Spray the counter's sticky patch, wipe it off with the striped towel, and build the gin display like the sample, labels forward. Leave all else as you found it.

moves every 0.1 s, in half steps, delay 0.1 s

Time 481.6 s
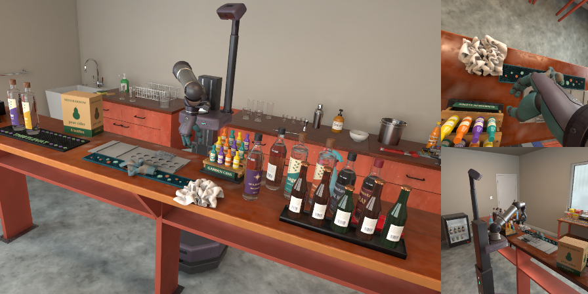C521 R482627579545582535435557450027t515525625i524568626m507568626r490540566l479539559e454559664

hold
hold
R482502511499496502500
R461510523496492505500
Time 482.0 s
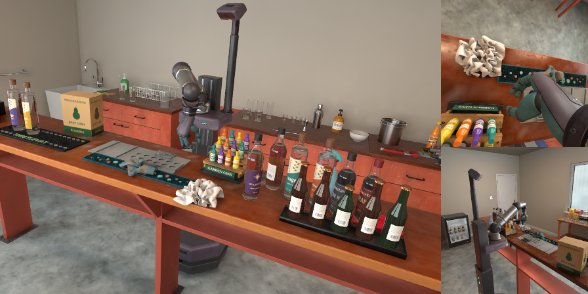C521 R481627579545582535435557450027t515525625i524568626m507568626r490540566l479539559e453560664

R428520541492486507500
R403528555491480508500e432464552
R381534564490476510500e424462563
R373538568489474512500e425464569
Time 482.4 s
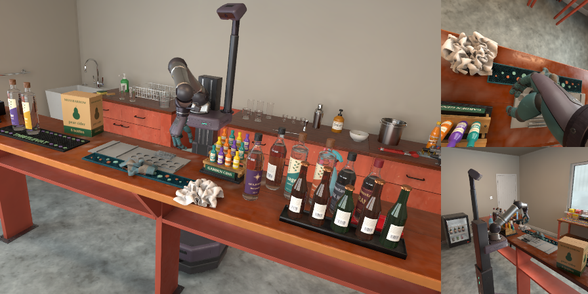C521 R467631586538585535438552442027t515525625i524568626m507568626r490540566l479539559e444554671

R368542572488474513500e429466572
R367542573486474512500e433470575
R366542575486474512500e434476576
R364542574485474511500e437482575
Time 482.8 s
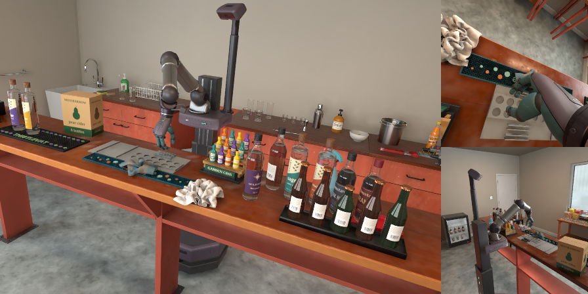C521 R445639597527590534444543429027t515525625i524568626m507568626r490540566l479539559e432548684

R367542573486474509500e437488575
R367544573486474509500e438496574
R368544572486474509500e438502574
R371544571486474509500e438510574
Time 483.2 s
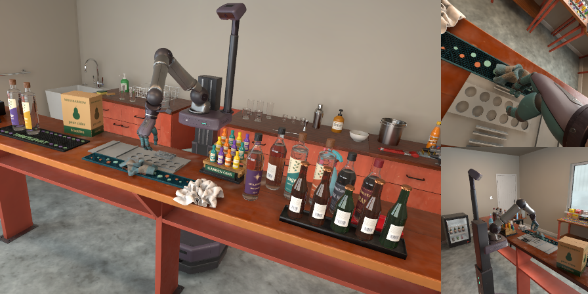C521 R422646608517594529453534419027t515525625i524568626m507568626r490540566l479539559e422547696

R384540564487478508500e443516567
R403536555488482506500e449520556
R436534537492488504500
R463532523
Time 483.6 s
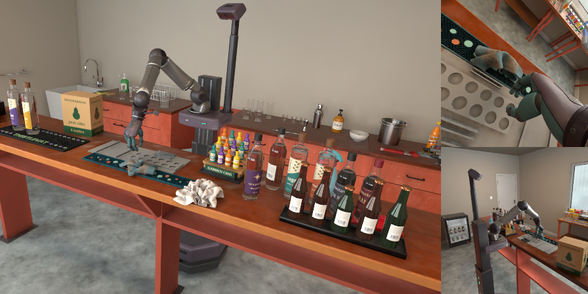C521 R405653618511596524462527412027t515525625i524568626m507568626r490540566l479539559e413549706

R486524509
R495512504499498502500
hold
hold
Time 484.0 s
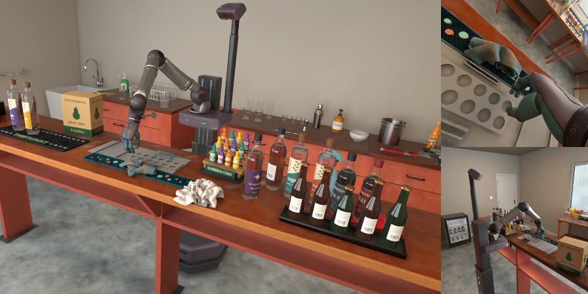C521 R403656618510597524463526411027t515525625i524568626m507568626r490540566l479539559e412551707

hold
hold
R503500502
R504500501
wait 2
